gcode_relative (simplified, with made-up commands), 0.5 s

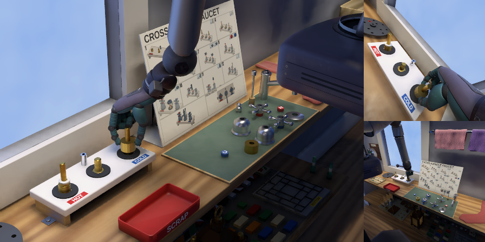R 529 185 87, -4 8 -100, 83 56 1, 18, tips 10 24 125, 20 69 126, 6 45 69, -10 41 62, -22 41 56. Base. Camera -370 872 734, 64 -61 -47, -69 -73 1

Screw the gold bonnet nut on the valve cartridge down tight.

G91 G1 X0.0 Y0.0 Z0.0 A0.0 B0.0 C0.0 S24.0
M100 (thumb) -0.5 -15.8 2.9
M100 (index) -2.5 14.1 2.8
